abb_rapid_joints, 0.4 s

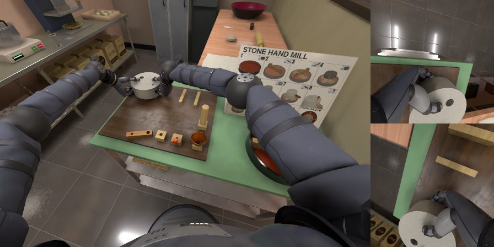R joints 86 -1 -102 43 -96 46 -5, 771 66 71, 67 65 -36, -6 -43 -90, 65, tips 15 10 124, 24 92 125, 6 87 126, -10 42 57, -22 41 52. L joints 79 27 -83 43 -80 54 -59, 785 187 70, 49 -80 -36, -4 -43 90, 63, tips 15 -10 124, 24 -90 125, 6 -86 126, -10 -42 56, -22 -42 51. Torso joints 623. Base. Head -7 52. Camera 129 -9 527, 61 -7 -79, -12 -99 0
T_ROB_R: MoveAbsJ [85.7,-0.6,-102.5,43.0,-95.9,45.9,-4.8], vmax, fine, tool0;
T_ROB_R: g_MoveTo 64.9;
T_ROB_R: Set_thumb [15.0,10.0,124.4];
T_ROB_R: Set_index [23.5,92.4,124.9];
T_ROB_R: Set_middle [6.0,87.5,125.7];
T_ROB_R: Set_ring [-10.2,42.4,56.9];
T_ROB_R: Set_little [-21.8,41.4,51.7];
T_ROB_L: MoveAbsJ [79.1,26.9,-83.3,43.0,-80.1,54.1,-58.8], vmax, fine, tool0;
T_ROB_L: g_MoveTo 63.4;
T_ROB_L: Set_thumb [15.0,-9.6,124.5];
T_ROB_L: Set_index [23.7,-89.8,125.3];
T_ROB_L: Set_middle [6.1,-86.2,125.8];
T_ROB_L: Set_ring [-9.7,-41.8,56.4];
T_ROB_L: Set_little [-21.7,-41.6,51.4];
Set_torso [623.0];
Set_base [0.0,0.0,0.0];
Set_head [-6.9,51.7];

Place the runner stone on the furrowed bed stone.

T_ROB_R: MoveAbsJ [92.7,10.1,-101.6,58.6,-91.6,48.2,-10.6], vmax, fine, tool0;
T_ROB_R: g_MoveTo 47.8;
T_ROB_R: Set_thumb [16.5,34.9,121.5];
T_ROB_R: Set_index [23.2,73.3,124.9];
T_ROB_R: Set_middle [5.8,71.1,122.7];
T_ROB_R: Set_ring [-10.3,42.6,56.1];
T_ROB_R: Set_little [-21.2,40.8,51.2];
T_ROB_L: MoveAbsJ [88.1,36.6,-92.2,70.7,-91.7,51.8,-25.8], vmax, fine, tool0;
T_ROB_L: g_MoveTo 48.6;
T_ROB_L: Set_thumb [15.0,-32.5,121.5];
T_ROB_L: Set_index [22.5,-69.5,124.3];
T_ROB_L: Set_middle [5.8,-68.9,122.0];
T_ROB_L: Set_ring [-10.8,-43.4,55.6];
T_ROB_L: Set_little [-21.2,-41.7,51.6];
Set_base [-0.1,0.0,0.0];
